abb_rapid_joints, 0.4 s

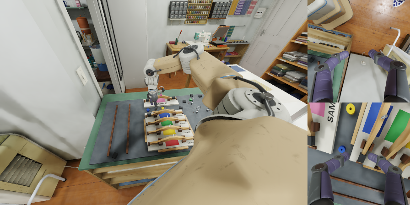R joints 96 49 -120 77 -66 5 -37, 427 -458 116, 3 -7 -100, -91 41 -6, 39, tips 0 -28 146, 0 27 146. L joints 111 34 -110 109 -77 14 51, 374 249 228, -1 0 -100, 39 92 0, 41, tips 0 29 146, 0 -29 146. Torso joints 636. Base. Head -48 43. Camera 72 -63 651, 49 -55 -68, -75 -67 0
T_ROB_R: MoveAbsJ [95.9,48.6,-119.7,76.6,-66.3,4.9,-36.8], vmax, fine, tool0;
T_ROB_R: g_MoveTo 38.6;
T_ROB_R: Set_thumb [0.0,-27.9,145.5];
T_ROB_R: Set_index [0.0,27.3,146.4];
T_ROB_L: MoveAbsJ [110.9,33.6,-109.9,109.1,-76.9,13.6,50.8], vmax, fine, tool0;
T_ROB_L: g_MoveTo 41.3;
T_ROB_L: Set_thumb [0.0,29.0,145.8];
T_ROB_L: Set_index [0.0,-28.8,146.2];
Set_torso [635.9];
Set_base [0.0,0.0,0.0];
Set_head [-48.2,42.9];

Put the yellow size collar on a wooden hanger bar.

T_ROB_R: MoveAbsJ [98.0,55.1,-125.1,80.0,-63.9,-6.0,-74.1], vmax, fine, tool0;
T_ROB_R: g_MoveTo 38.7;
T_ROB_R: Set_thumb [0.0,-27.7,145.4];
T_ROB_R: Set_index [0.0,27.1,146.2];
T_ROB_L: MoveAbsJ [111.1,33.5,-109.8,108.8,-77.0,13.9,50.6], vmax, fine, tool0;
T_ROB_L: Set_index [0.0,-29.4,146.2];
Set_torso [633.8];
